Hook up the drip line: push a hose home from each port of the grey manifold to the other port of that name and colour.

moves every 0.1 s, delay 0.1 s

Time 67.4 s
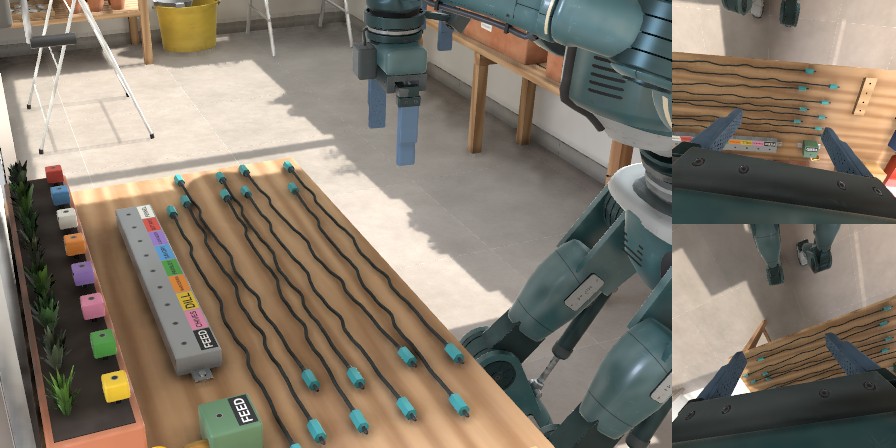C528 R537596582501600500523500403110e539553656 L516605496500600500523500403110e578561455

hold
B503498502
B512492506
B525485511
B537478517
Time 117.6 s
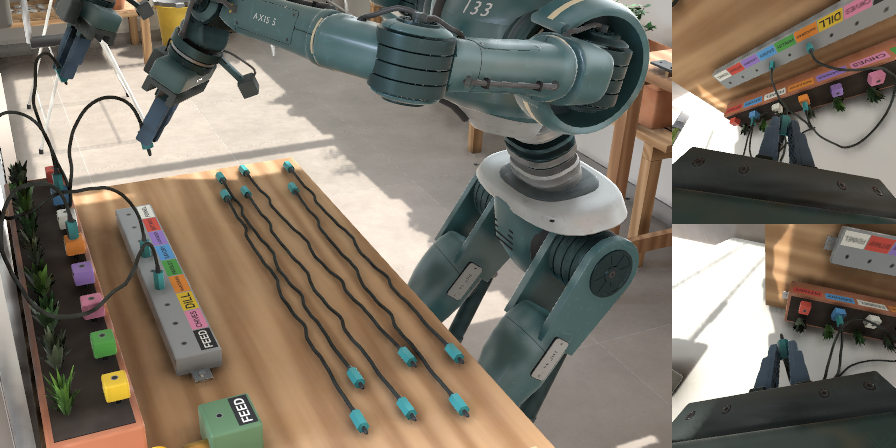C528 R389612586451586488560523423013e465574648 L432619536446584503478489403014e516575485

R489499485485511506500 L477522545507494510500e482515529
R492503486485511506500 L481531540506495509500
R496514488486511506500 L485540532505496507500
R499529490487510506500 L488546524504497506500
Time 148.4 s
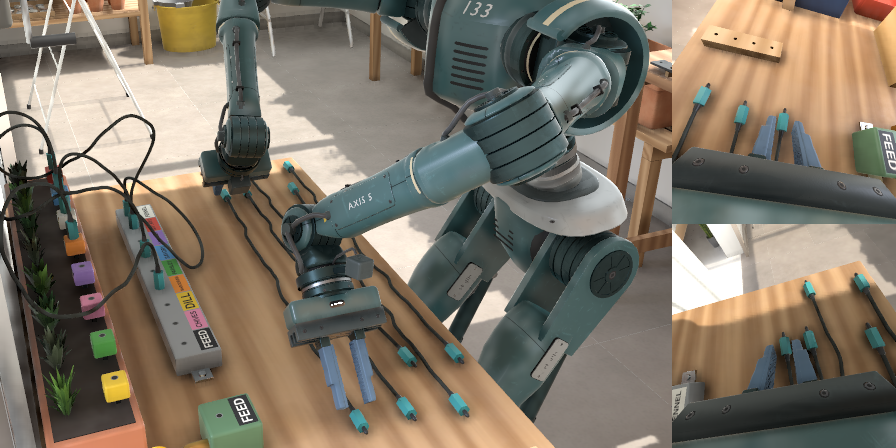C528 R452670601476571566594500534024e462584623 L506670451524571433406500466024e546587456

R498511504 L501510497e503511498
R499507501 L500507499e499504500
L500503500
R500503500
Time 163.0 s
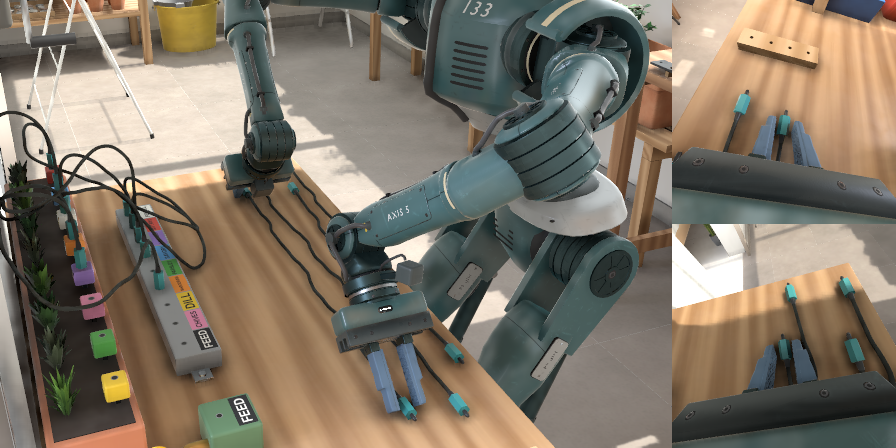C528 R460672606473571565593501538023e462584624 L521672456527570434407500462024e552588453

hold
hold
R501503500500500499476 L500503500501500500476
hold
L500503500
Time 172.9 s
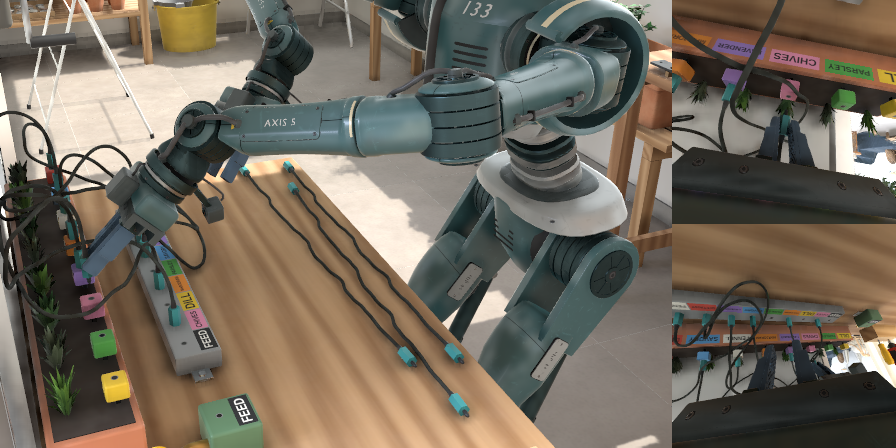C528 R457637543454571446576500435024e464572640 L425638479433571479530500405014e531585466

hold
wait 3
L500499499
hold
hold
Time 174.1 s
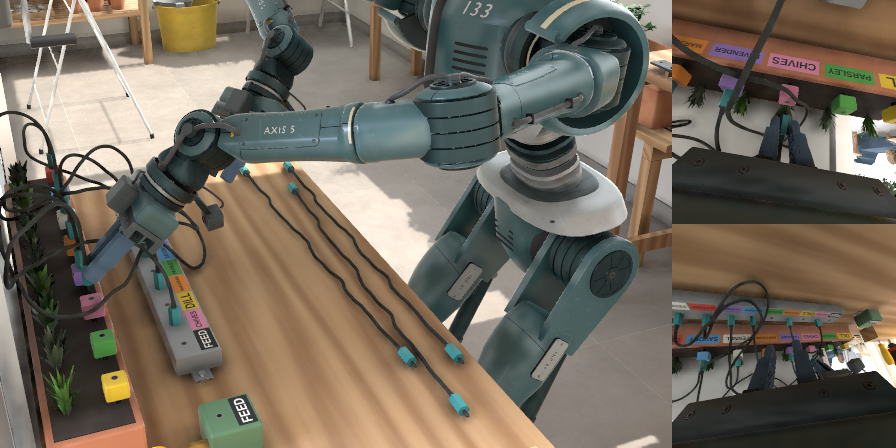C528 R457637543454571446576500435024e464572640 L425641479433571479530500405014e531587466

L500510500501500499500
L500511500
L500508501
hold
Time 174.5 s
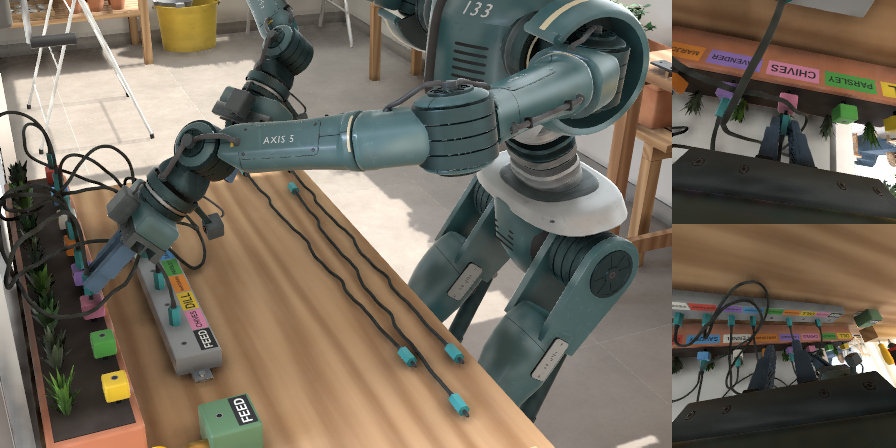C528 R457637543454571446576500435024e464572640 L425644479433571479530501405014e531588466

hold
L501512500501500498500
L501520500501500496500e496503504
L502527500501500495500
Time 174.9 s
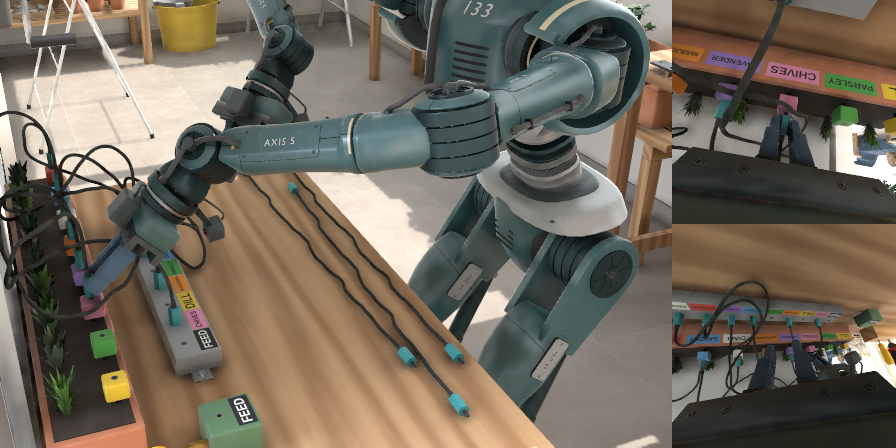C528 R457637543454571446576500435024e464572640 L425645479433571479530501405014e531588466

L503533500501500494500
R498502499 L503533500502500494500
L503528500
L502518500501500496500
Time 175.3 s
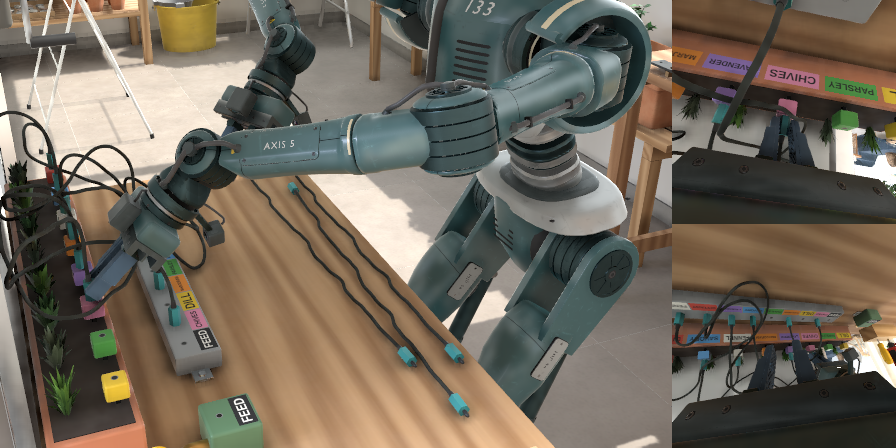C528 R457636543454571446576500435024e464572640 L425646479433571479530501405014e530589467

L501507500500500498500
L500501500500501499500
L500497500500501500500
L499496500
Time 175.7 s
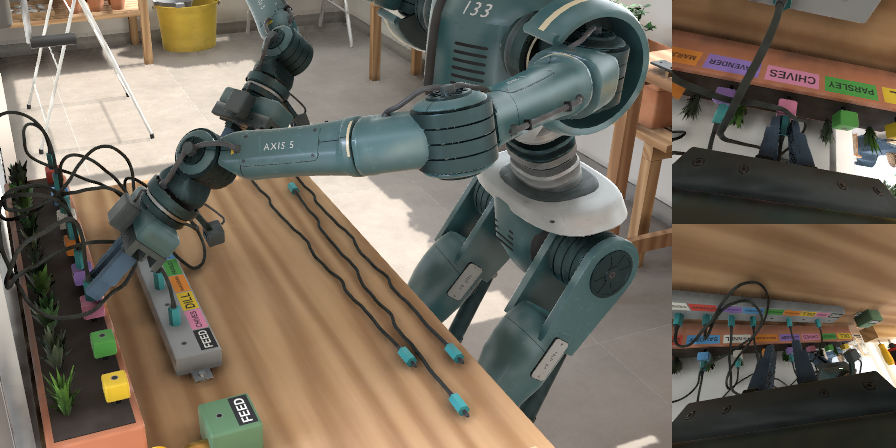C528 R457637543454571446576500435024e464572640 L425646479433571480530501405014e531589466

hold
hold
hold
L500496500499500501510
hold
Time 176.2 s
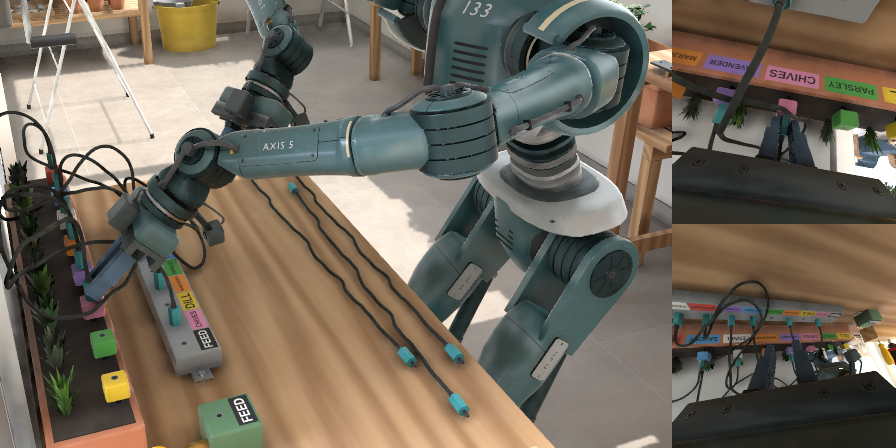C528 R456637543454571446576500435024e464572640 L425646479433572480530501404014e531589466

hold
hold
R501501502502499500500 L506497502
R503501506505498499500 L515486505
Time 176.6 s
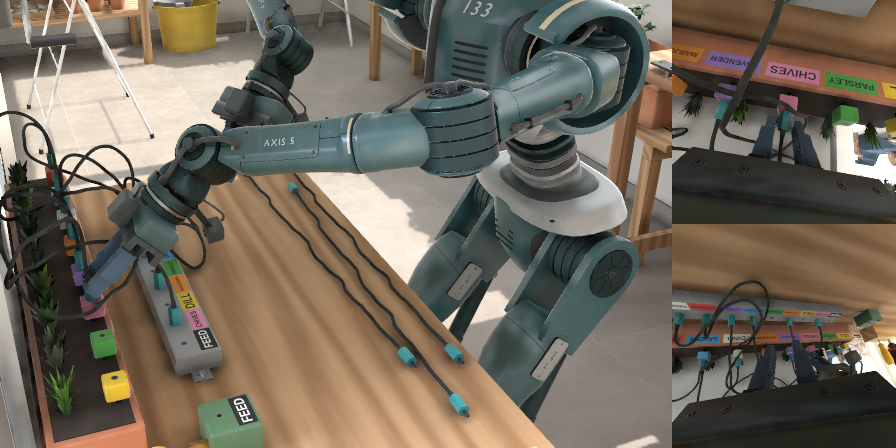C528 R457637543455571446576500435024e464572640 L425645479432571479530500404024e531588466

R506501509509496499500 L526473508e518482487
R507501512512494498500 L534466510500500499500e524477485
R508502514514493498500 L537470509498503495500e525478486
R508503515514493497500 L536480504496507490500e522482489
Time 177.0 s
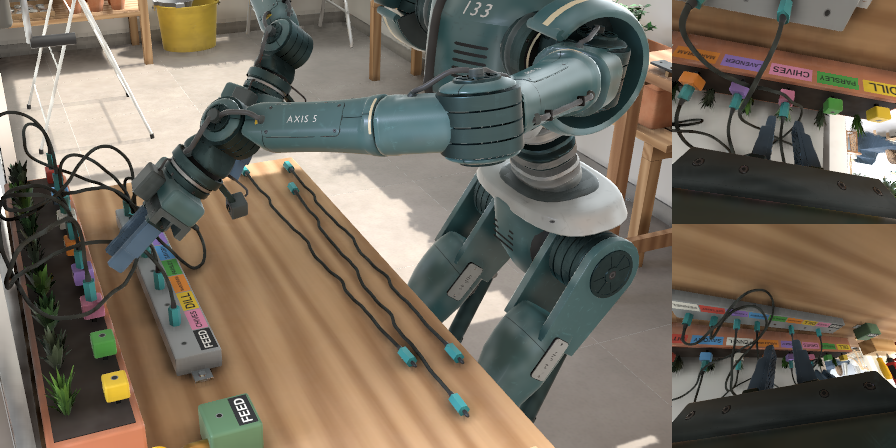C528 R459637546459578452580506440024e465568640 L434635482432571479529500404024e538582461

R508504515514493497500 L533490500494510486500e518486492
R508503515514493497500 L531496498493511485500e514487495
R508504516515492498500 L528499497493512484500
R508504517515492498500 L527500496493512484500
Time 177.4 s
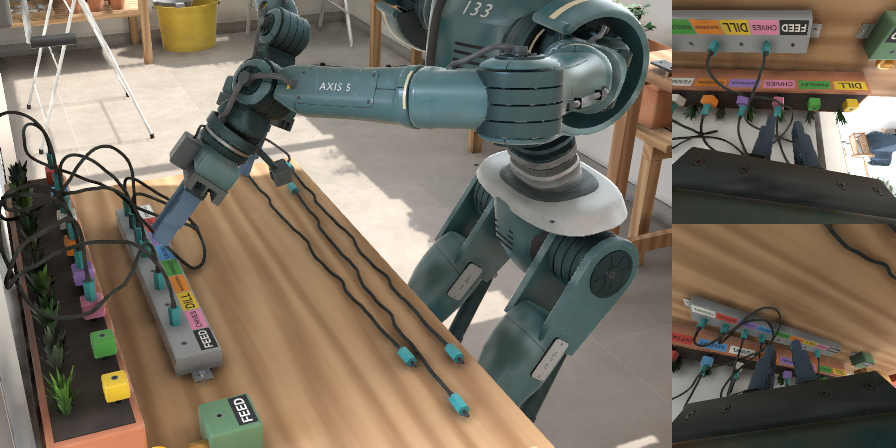C528 R462638552466587465586513450024e467562640 L448629483442579481517488402024e546576458

R508504516514493498500 L525500496493511485500
R508504516514493497500 L525500495493511485500
R508505517515493497500 L525501495493511485500
R508505517515493498500e502493492 L524501495493511485500
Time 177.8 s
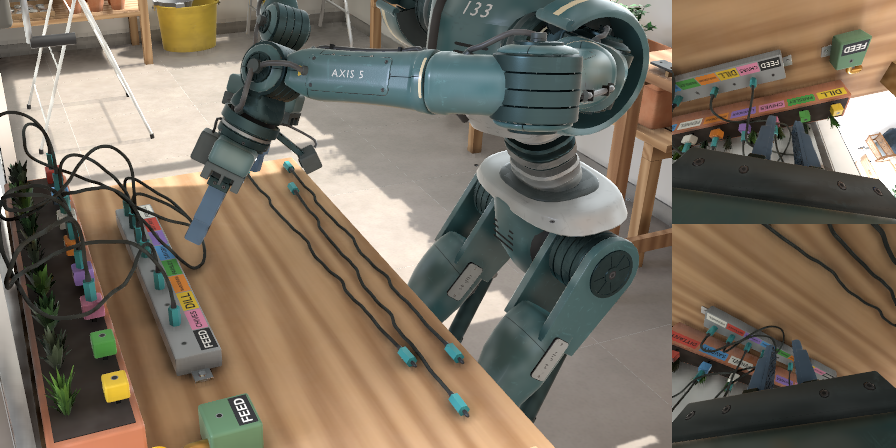C528 R466640560473595482592519465024e468559637 L460629480459589480493476403024e550572457

R509505517514493498500e503493490 L524502495493511485500
R509505517514493498500 L524502494493511485500
R508506517515493497500 L525503494493511486500
R508506517515493497500 L525505494493511486500
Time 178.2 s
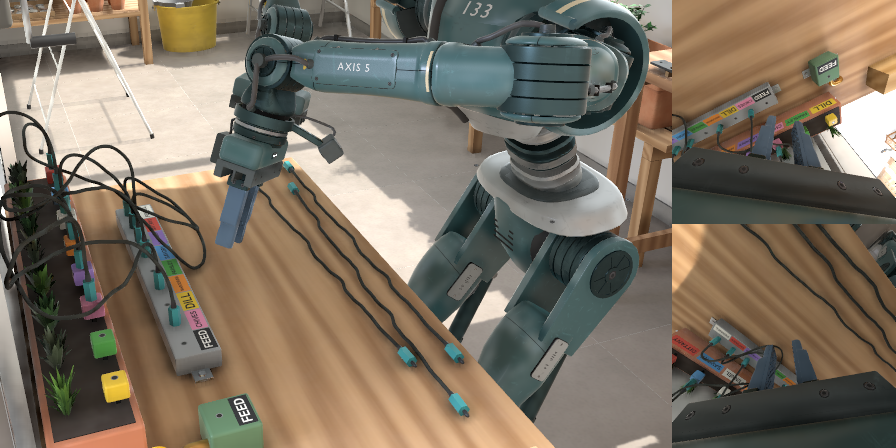C528 R470642567477597500595522480024e469557633 L470629478475594476472470409024e551570456

R509507518514493498500 L527507494493511485500e503495500
R508508518514493498500 L528508494493511485500e502494501
R508508518514493498500 L529509495493511486500
R508509518515493497500 L530512494493511486500
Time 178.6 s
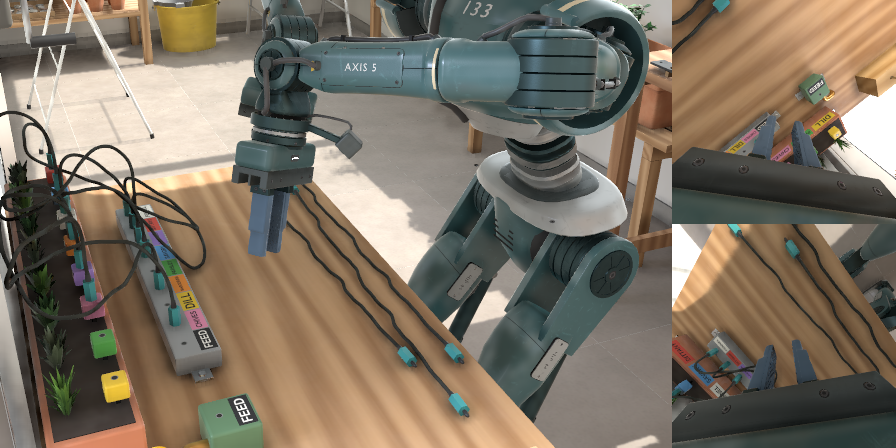C528 R473645575480596518598521495024e469557629 L482632475490595469451469419024e553569456

R509509518515493497500 L531513494492510485500
R508510518514493498500 L532515494492510485500
R508511519514493498500 L533517494493511485500
R509512519514493498500 L535519493493511485500
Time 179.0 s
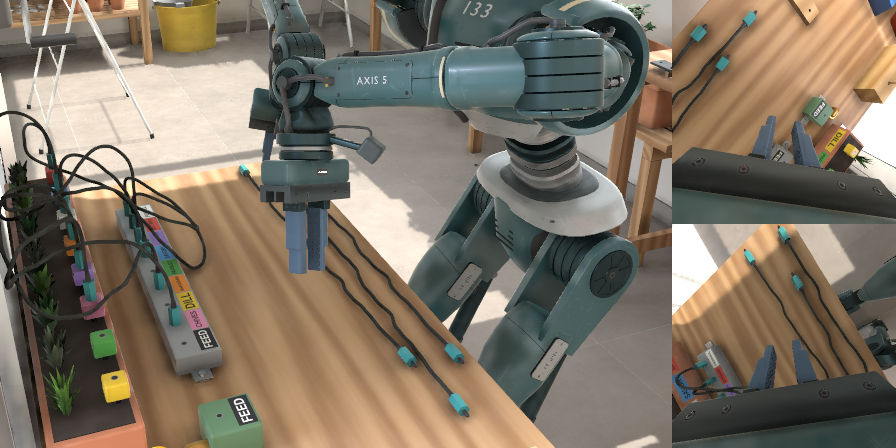C528 R476649582481592535598517509024e469559623 L495638473504591459433472431024e554570455

R509513518514493498500 L536521494493511486500
R508514519514493497500 L537523494493511486500e503505498
R508515519514493497500 L538525494493511485500
R508515518513493498500 L538526494493510485500
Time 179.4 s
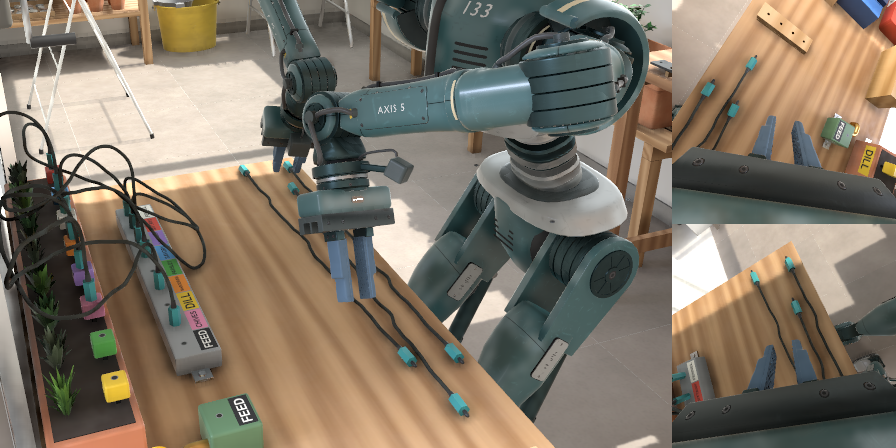C528 R480654590480584551597510522024e468563616 L510647470515585449418481445024e556572454

R508515516511494498500e501510481 L538527494493510486500
R507513514510495498500e501510484 L535526495494509488500
R505512512508496499500e499512489 L530523496495508490500
R504511510506497499500e498515493 L525520497496506491500
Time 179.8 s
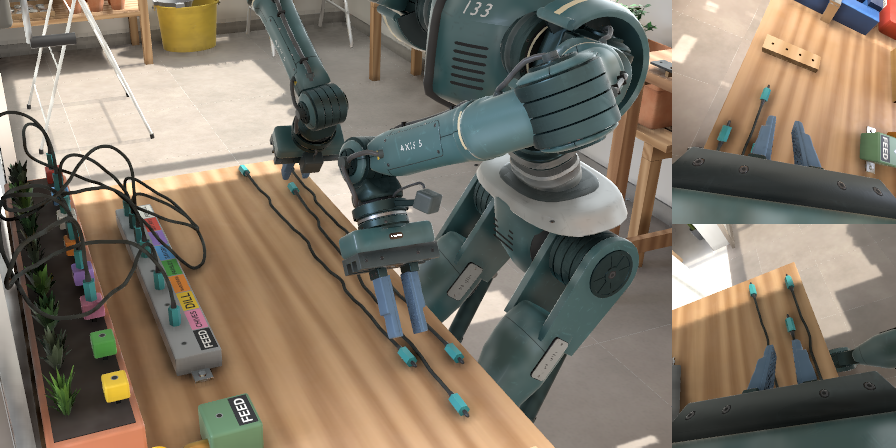C528 R483660597477575562595503531024e468568609 L525657468522576439409493459024e556578453

R503508507505498499500e496515498 L520516498497505493500
R503506505504498499500e496515500 L514512498498504495500
Re497510502 L509507499e503508498
R501502501
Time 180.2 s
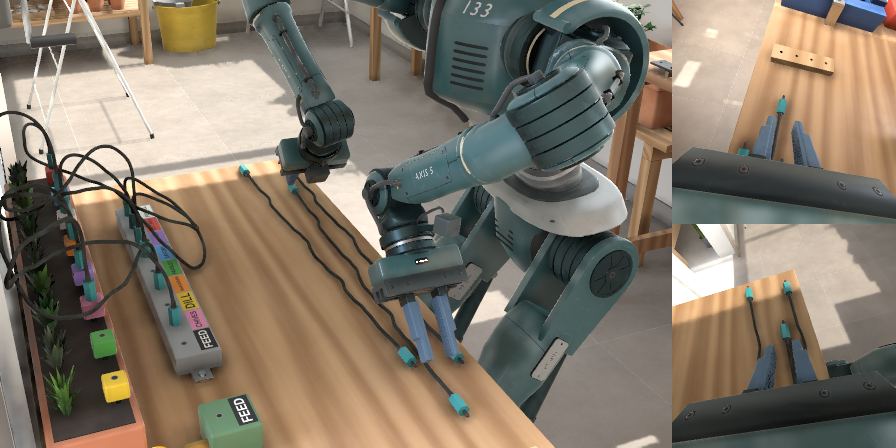C528 R484663600476571566594500534024e467573609 L532663467524571434406500465024e555580453

hold
L499499500499500500500
hold
hold
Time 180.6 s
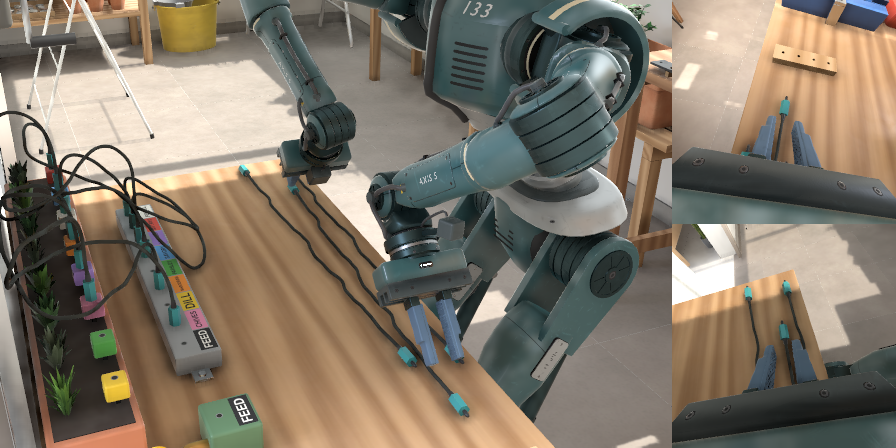C528 R485664600476571566594500535024e467574609 L533664467524571434406500466024e555582452

R496503508 L503504491e512506495
R493507517 L506508482e524514491
R493512520e493511518 L507513478e527516492
R494514518501500500500e492518519 L507515480e521515494
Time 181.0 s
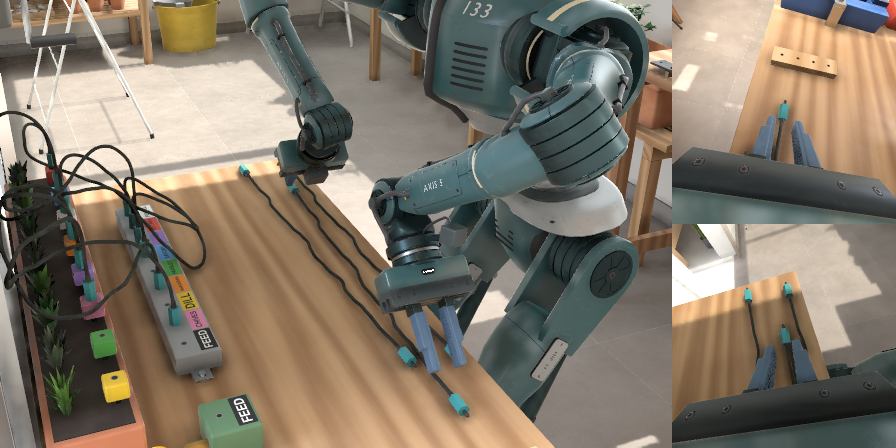C528 R483665603476571566594500534024e466574612 L534665463524571434406500466024e560584451

R495515513e494519514 L505515486e515516496
R496514508e496517509 L503514491e510515498
R499511504e497517508 L501511495e505511500
R499507501e498514506 L500507498500500500500
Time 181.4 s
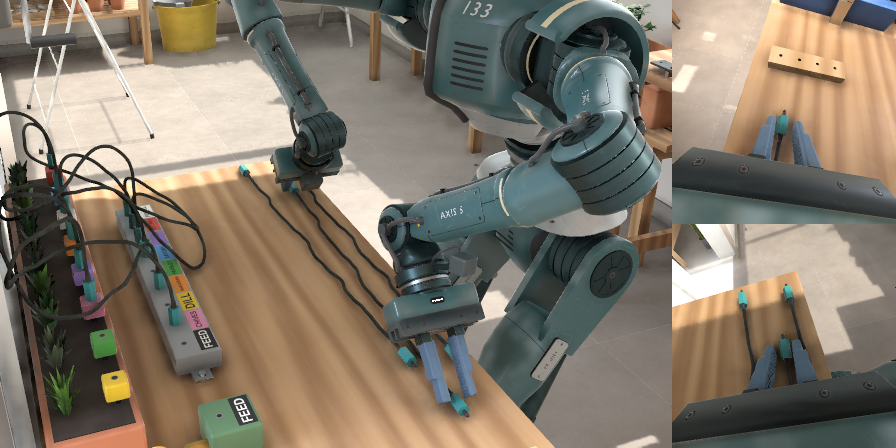C528 R481672609476571567594500534024e463583619 L536672457525571434406500465024e567591449

Re499506503
hold
hold
hold
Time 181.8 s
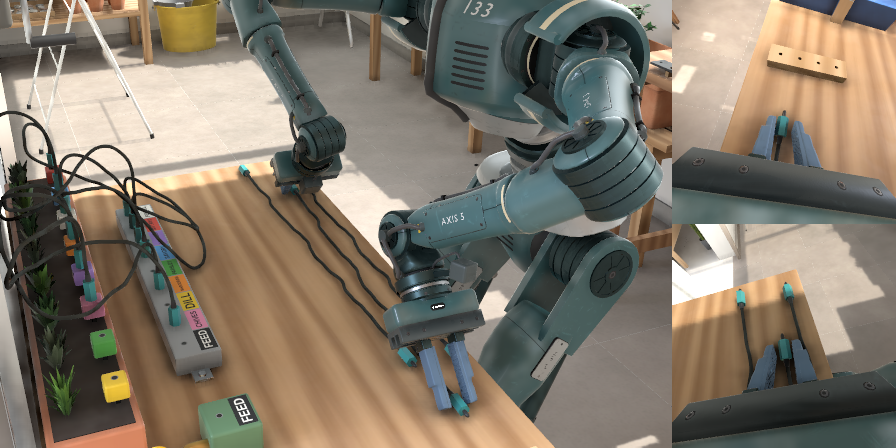C528 R481672609476570567594499535024e463584619 L536672457525570433406500465024e567592449

R500503500499500501476 L500504500501500500476
hold
hold
hold
hold
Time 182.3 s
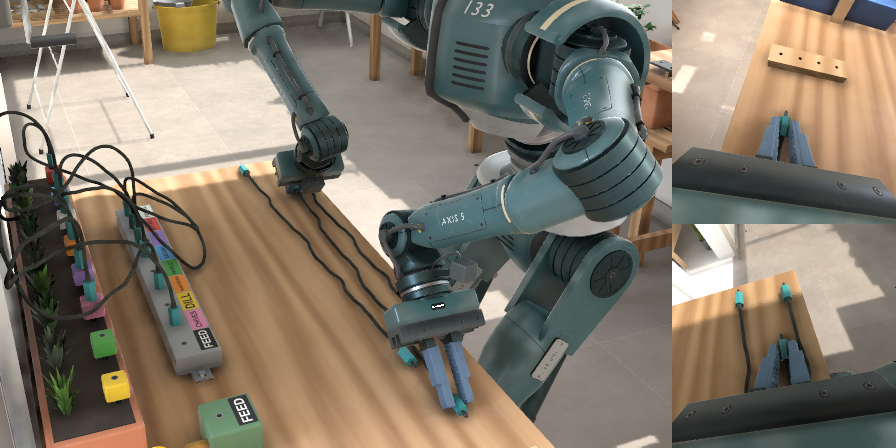C528 R482672609476570567594500534014e463585619 L536672457525570433406500465014e567592449

hold
R497496497497501501500 L499497500501498502500
R497482494493503501500 L498484500503495506500
R496467490489505501500 L495470500504492510500
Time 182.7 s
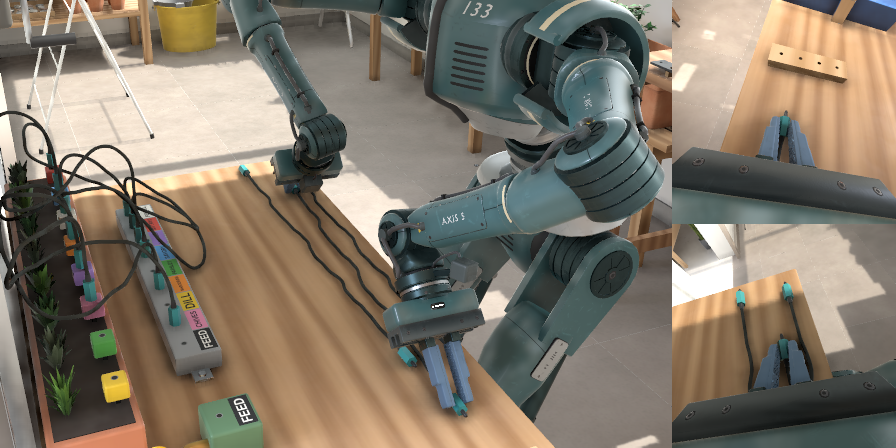C528 R481669608476573564595502533014e463582622 L536670457524572435407497462014e570591448

R493458485486507502500 L491462500504489513500
R488457480484508502500 L486461498504488514500
R484458478484508502500 L483463496505488515500
R481459477484508503500 L481463495505488515500
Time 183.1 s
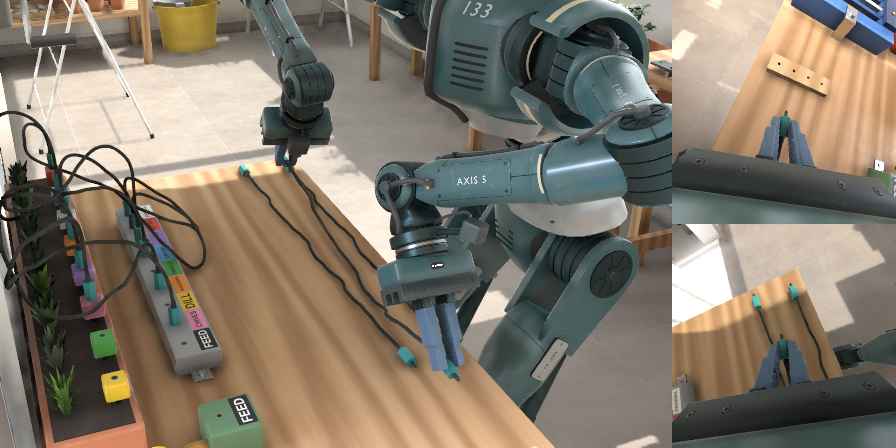C528 R476652600480585549597511521013e465569635 L531654456519581444417483447014e580586447

R478461477484508503500 L479465494504488515500
R475462474484508503500 L475466493505487515500
R474464472484508502500e508485515 L474466492505487515500e502489501
R475467470484508502500 L473468492505488515500e500488501
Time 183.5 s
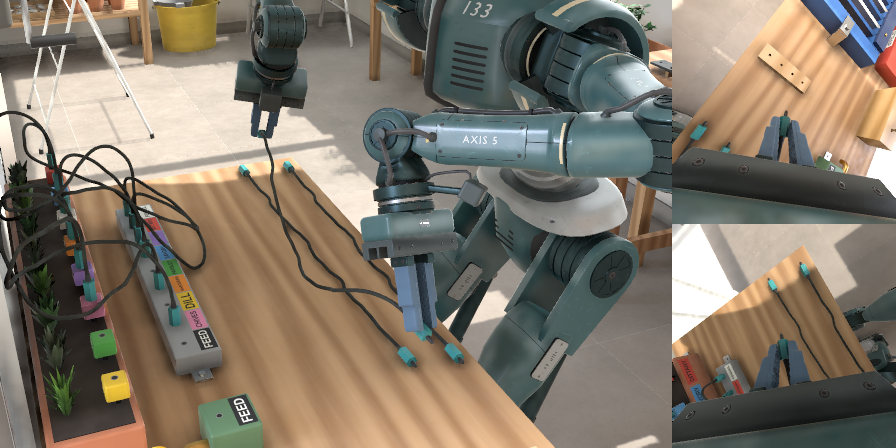C528 R467636590481593531598518506013e468562644 L521640453510587453433471432014e583583448

R476469466483508503500 L473469492504488515500
R478473462483508503500 L472472492505488515500
R479476459483508503500 L472475492505488515500
R480479454483508503500 L472478492505488516500
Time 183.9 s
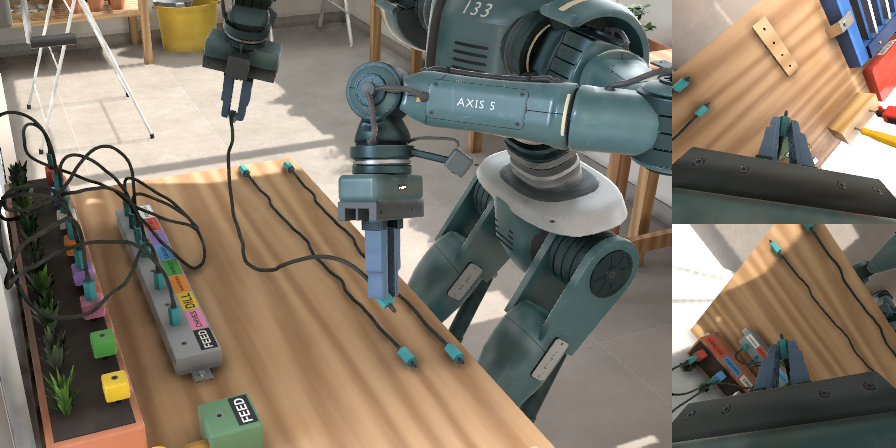C528 R457624575480598510597521489013e469560643 L510628450499592460453464419014e582579448

R482483451484507503500 L472480493504488516500
R484487449484507503500e498499476 L472482493504488515500
R485490447484508503500e499500474 L472485492505488515500
R487493445484508503500e499502471 L472488492505488515500
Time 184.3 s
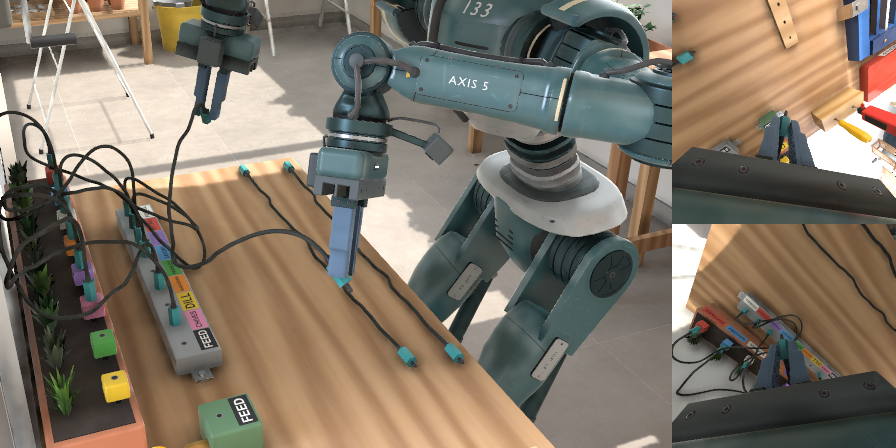C528 R451619556477597493595521476013e468560636 L499621447487592464474462411014e580578448

R490496445485507502500 L473491493505488515500
R491497445485506502500 L472493493504488515500
R492499445485506502500 L472495493504488515500
R493501445485507503500e503508466 L472497493505488515500e493498500
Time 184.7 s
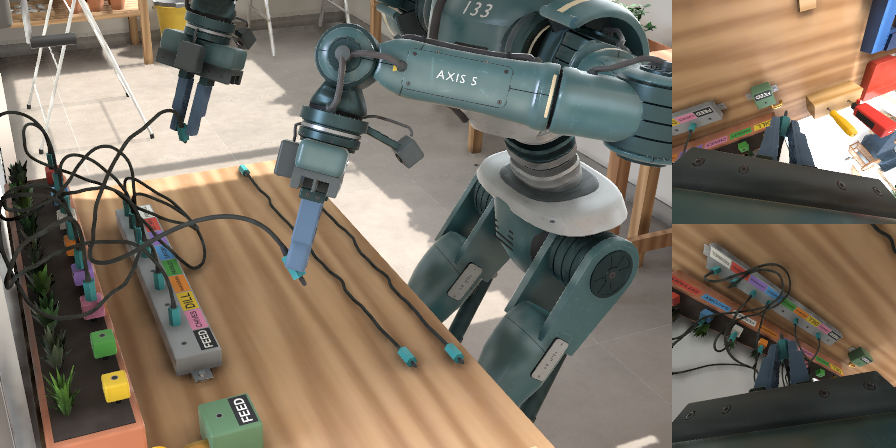C528 R446617534473593475591517462013e468561623 L488617444474591467498465406014e576577449

R495503444485507503500e505508464 L473498494505488516500
R498506444486506503500e506511464 L475499494505488516500
R500509446486506503500e507513464 L477501495505488515500
R504513447486506502500e509515464 L478503495505488515500
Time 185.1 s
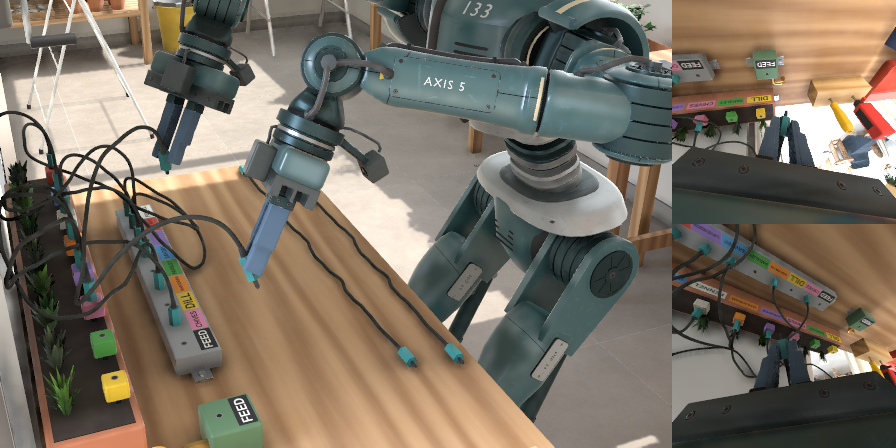C528 R444618510466585460586511450013e469565608 L476617442460586467522474406014e573577449

R509518451487506502500e511516465 L480506496504488515500
R512526456489505502500 L484512498504488515500
R513535463490504502500 L489521501504488515500
R511542471492503502500 L494534501504489514500
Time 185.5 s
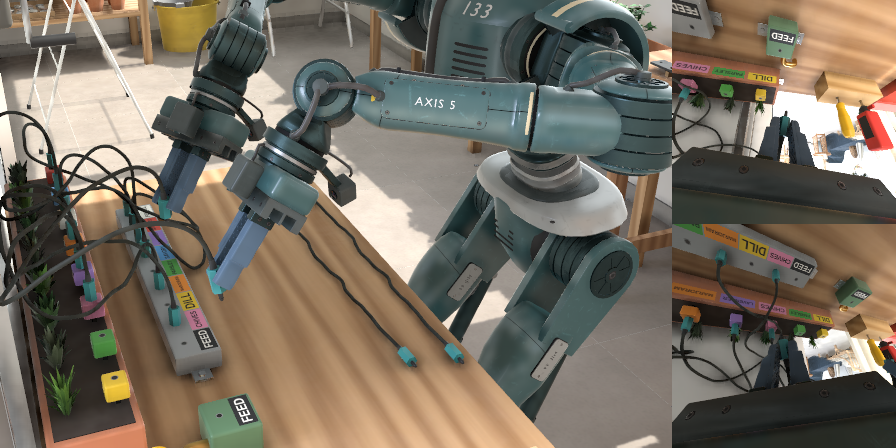C528 R448628489460576449581503441013e475575591 L468622441447577464545489411014e572581448

R508546479494503501500 L497546501504491511500
R506545486496502501500e507526484 L499550500503494507500
R504541491497501501500e506523488 L499548501501497504500
R502535495e505519493 L499541501500498503500
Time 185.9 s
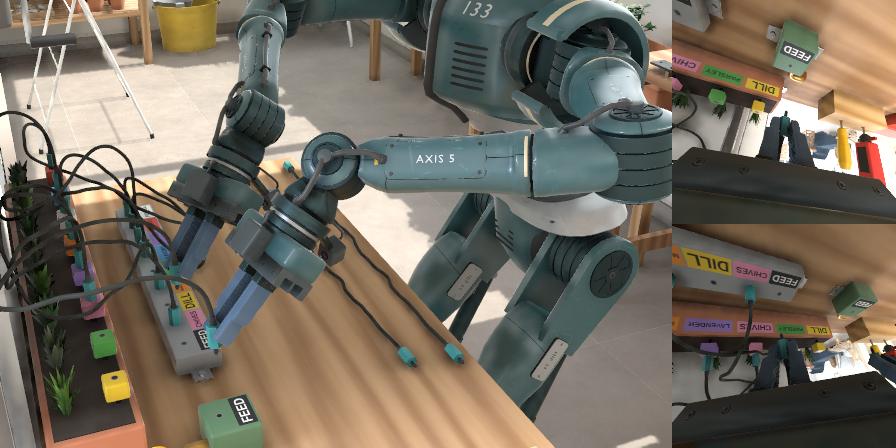C528 R450647482457571445579501439013e478586584 L467641441442572462554499416014e572588448

R501529498499500500500e503517495 L500533500
R500522499 L500525500
R500515500 L500517500
R500509501 L500511500
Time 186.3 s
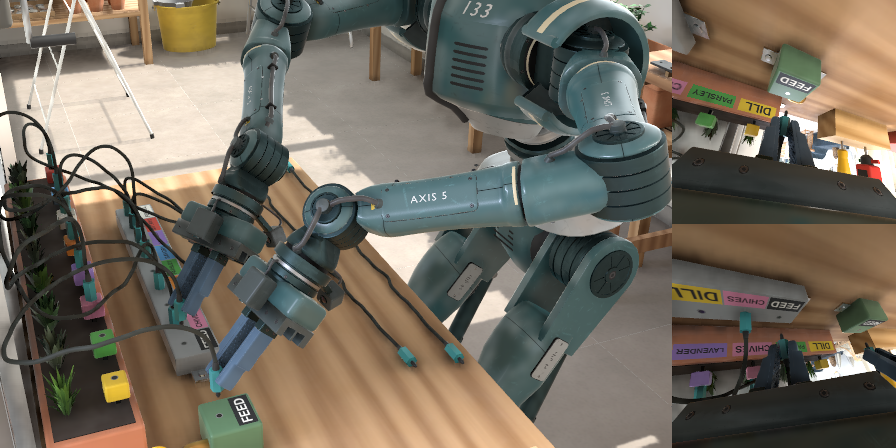C528 R450656482457571444579500439013e479592582 L467653441441571461554499416014e571592448

hold
R500501500
hold
hold
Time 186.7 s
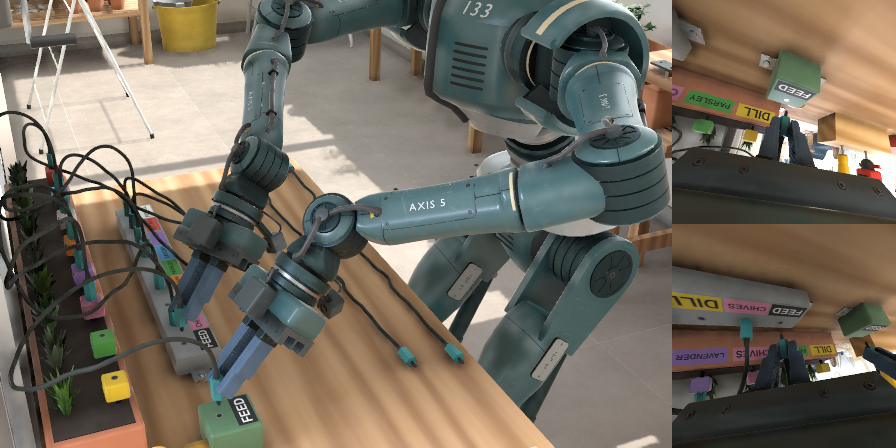C528 R450658482457571444579500439013e479593582 L467654441441571461554499416014e570593448

hold
hold
hold
hold
R500504499 L500504500501500501500
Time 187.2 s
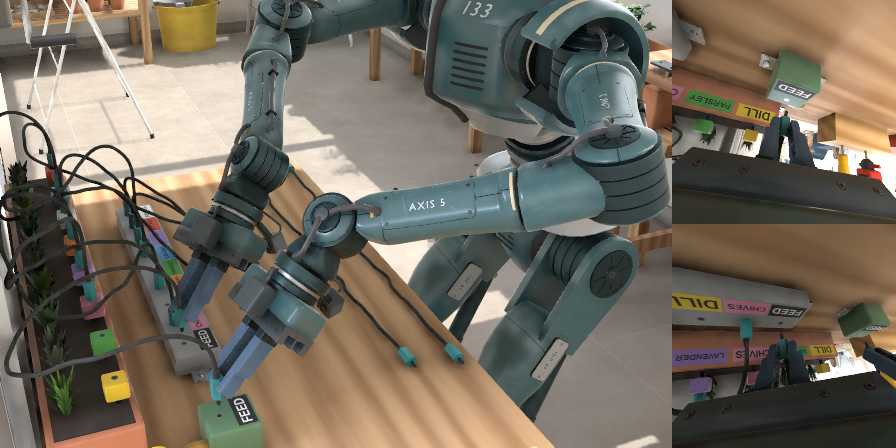C528 R450658482457571444579500439013e479593582 L467654441441571461554499416014e570593448

R500508499 L499508500
R501510499 L499509500501500501500
R500508500500501499500 L499508501
R501510500 L500509501501500500500
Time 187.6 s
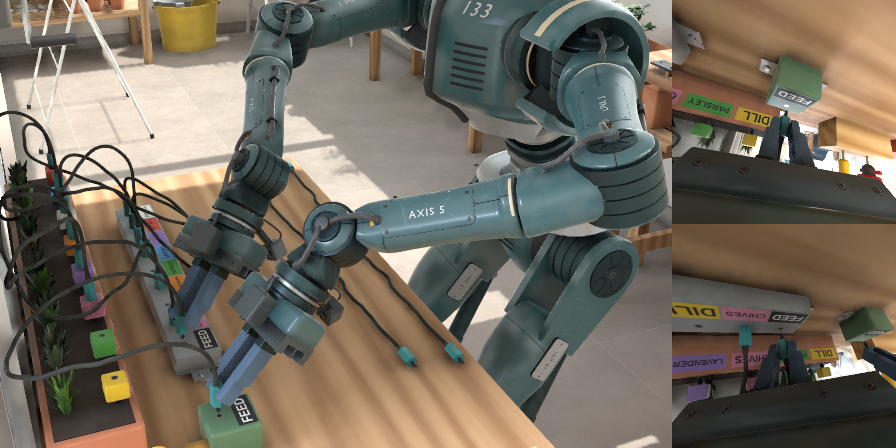C528 R451661481457571445579500438013e480595582 L467657442440571462554501416014e570594448

R501510500501500499500 L500511500501499499500
R500507500 L500508500
L500506499500500499500
hold
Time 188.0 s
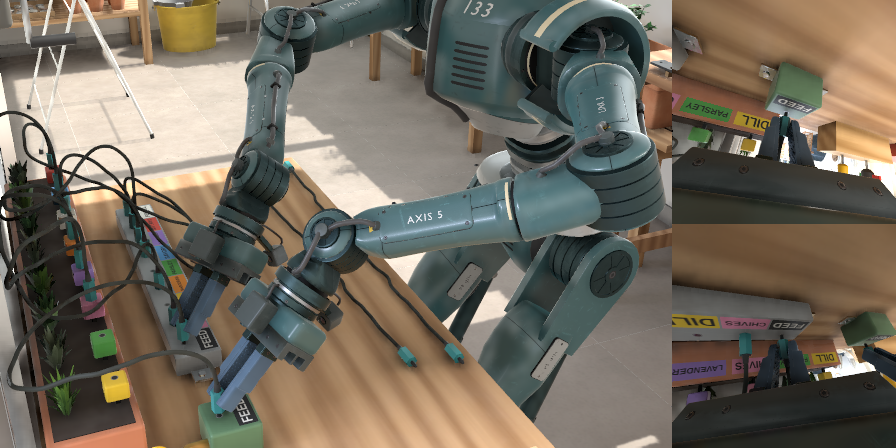C528 R451663481457571445579500438013e480597581 L467659442441571462555501417014e569595448

hold
hold
hold
hold
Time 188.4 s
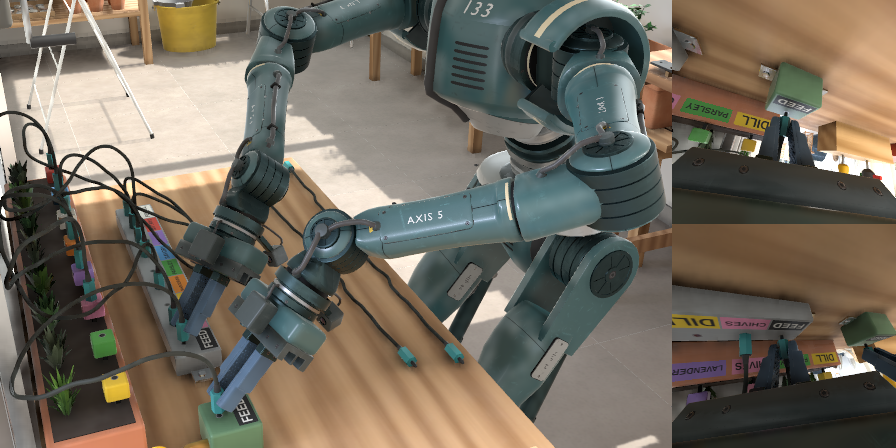C528 R451663481457571445579500438013e480597581 L467659442441571462555501416014e569595448

hold
hold
R501511500501500499500 L501513499501500498500e495500501
R501517501502500498500 L502520500502499497500e494500501
R501523501503500497500 L503528500503499495500
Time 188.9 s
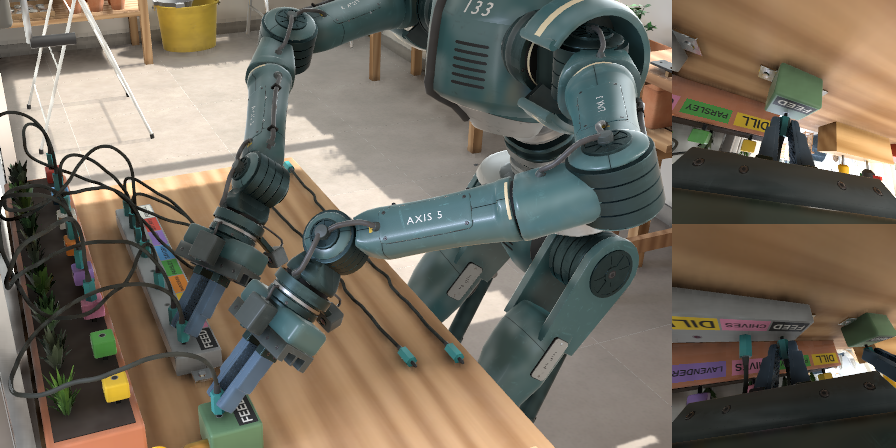C528 R451663482457571445579500438013e481597581 L467659442441571462555501417014e568594448

R502528501504501495500 L503535500504499494500
R502528501 L503535500
R502524501504500496500 L503532500
R502514500503499498500 L502518500503501496500
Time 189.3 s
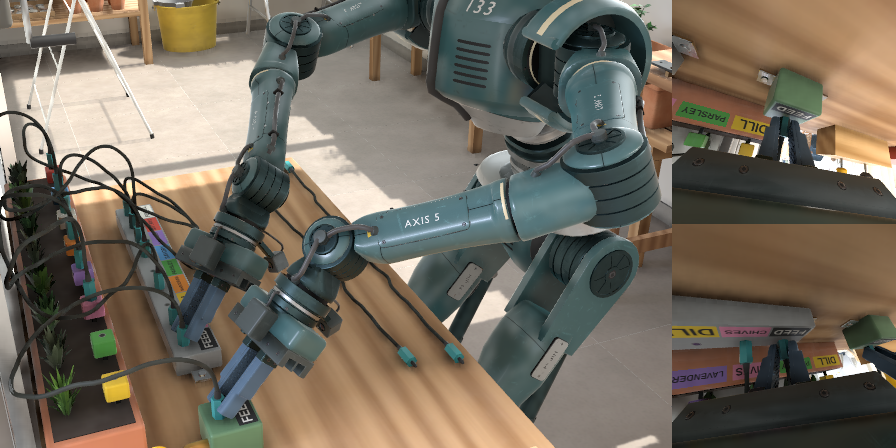C528 R451665482457571444578499438014e481599580 L467661442441571461556502417014e567595449

R501505500502499499500e498494501 L501507500501502498500
R501500500502499500500 L500501500500502499500
R501497499501500501500 L500497500
R500496499 L500496500
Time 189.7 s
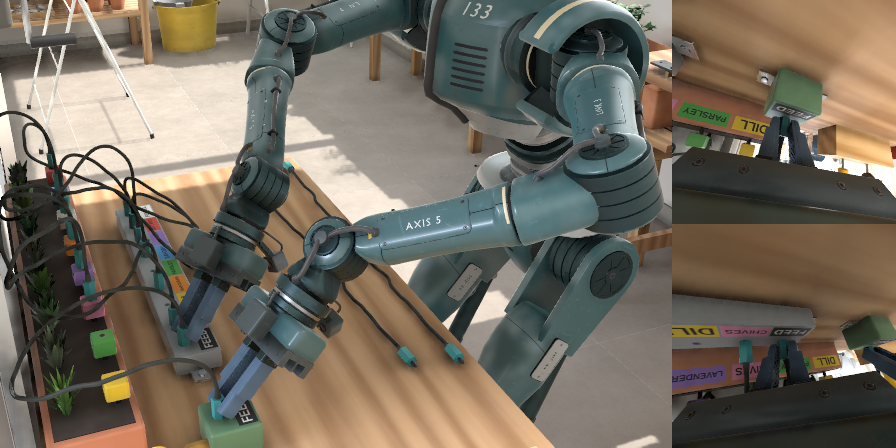C528 R451665482457571445578500438014e480597581 L467661442441571462555501416014e569595448

L500496500500500500500
hold
hold
R501496500499499500510 L500496500499500501510
hold
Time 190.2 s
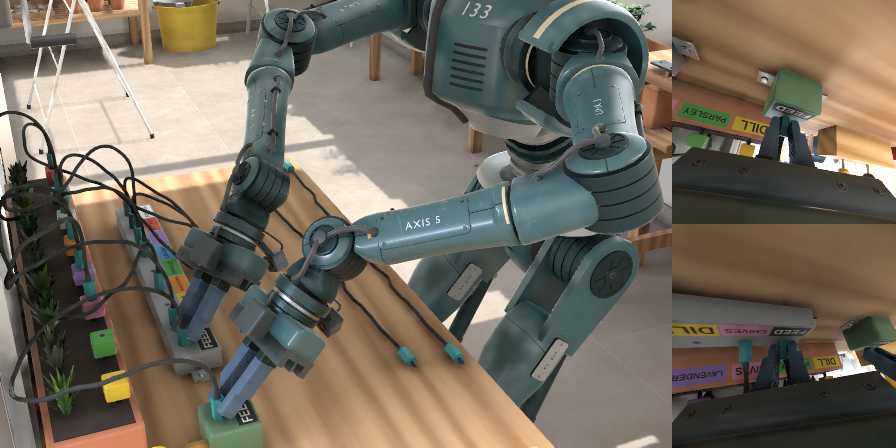C528 R451665482457572445578500438014e480597581 L467661442441572463555502416014e569595448

R501497500
hold
R500501501 L502501501500500499500
R504493509501500500500 L510491507500501498500
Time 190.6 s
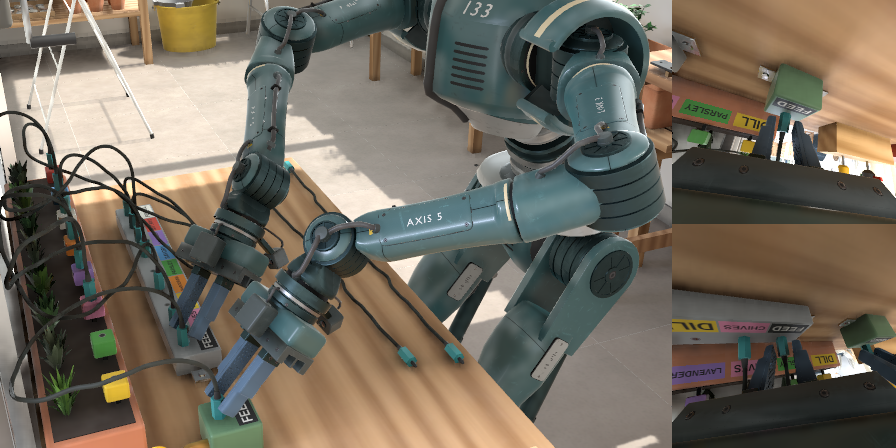C528 R451664481457571444579499439024e480596581 L467660442440571462555501416024e569594448

R508484518503499500500 L518482513499503496500
R511478529506497500500 L523477518498507492500
R512478537510495499500e484465524 L524478520497510488500
R510480541513494498500 L521483520496511485500
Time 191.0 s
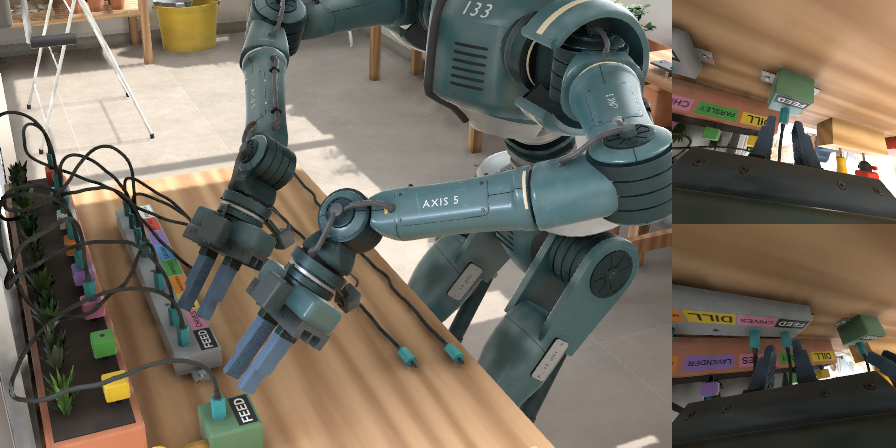C528 R455657490459574447581503441024e474586590 L475652447444575464549495413024e576590447

R508483542515493498500 L518487518496511485500
R505487542516492498500 L515490515496512485500
R503489540516492498500 L513491513496512485500
R503491538516492498500 L512493513496512485500
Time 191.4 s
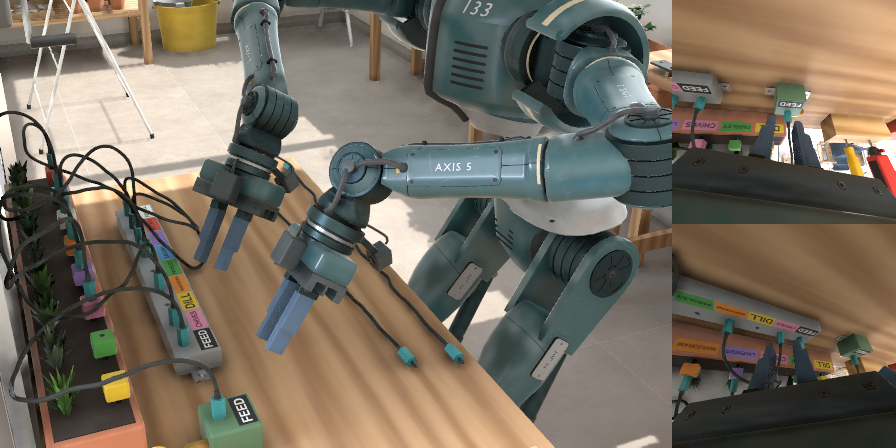C528 R458650507466585460586512451024e470575600 L482646454455583468531481407024e577587447

R502493537516492498500e497484517 L511495513496511485500
R501493537516492498500e498485515 L511495511495511485500e489489502
R500494537516492498500e499487514 L511495511495511485500
R500494537516492498500 L510495511496512485500
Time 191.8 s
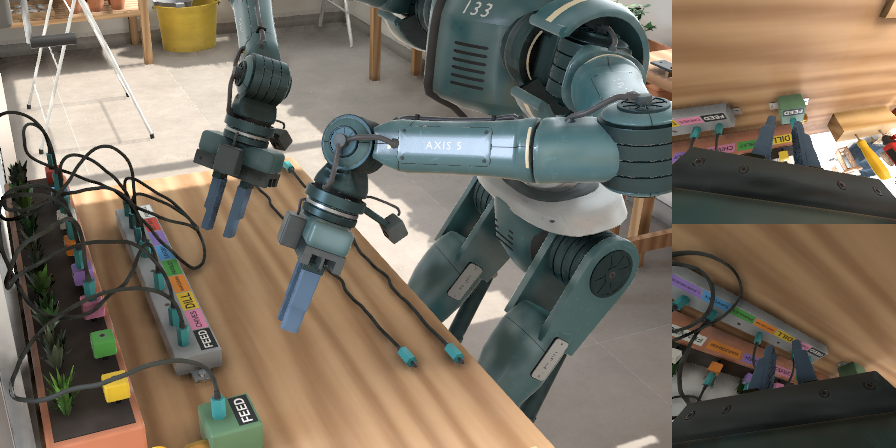C528 R459647521471592474591518463024e469570605 L486644459467589469512471405024e574584448

R500495536516492498500 L510497511496512485500
R500496536516492498500 L510498510496511485500
R499497538516493498500 L511499511496511485500
R499499539516493498500 L511500512496511486500
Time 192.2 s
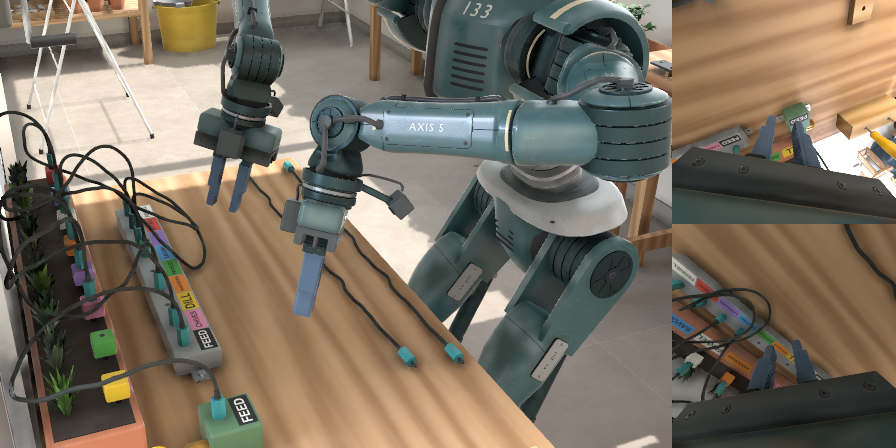C528 R459644538476597494596522481024e468566612 L491643463483593467486465407024e567581449

R500500540516492499500e500492511 L512501512496512485500
R501502540515492499500e500492511 L512503512496512485500
R500503542515492498500e500493512 L512504512495511485500
R500506544516493498500 L513506513495511485500
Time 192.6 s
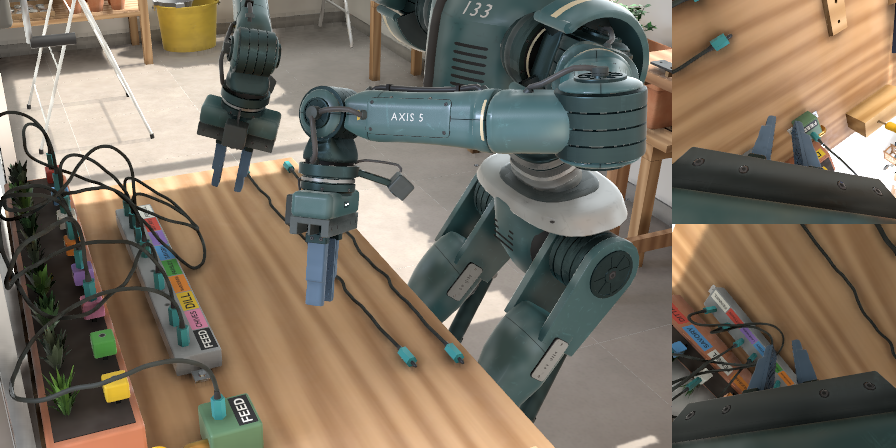C528 R459644555478597513597523497024e468563618 L496643468496593463463465414024e561578451

R500506545516493498500 L514507513496512485500
R501508546516492498500 L515508513496512485500
R501510547516492499500 L514509514496511486500e482497507
R501512548515492499500 L514511515496511486500e479497509
